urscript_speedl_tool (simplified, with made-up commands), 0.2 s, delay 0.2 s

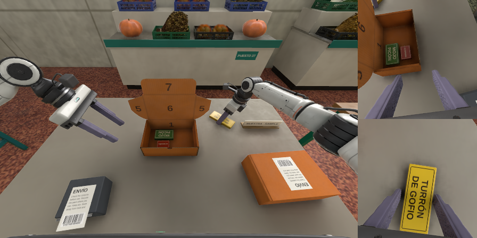R 250 537 487, -18 97 16, 67 0 74, 69. L -225 365 274, 52 86 0, 0 0 -100, 64. Base. Head 0 48. Camera 554, 0 74 67, 100 0 0

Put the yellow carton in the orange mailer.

right: speedl(in_tool([0.000, 0.000, 0.002, 0.00, 0.00, 0.00]), a=5)
right: rq_move(123)
left: speedl(in_tool([0.000, 0.000, 0.000, 0.00, 0.00, 0.00]), a=5)
left: rq_move(128)
set_base([0.000, 0.000, 0.00])
set_head([0.00, 0.00])
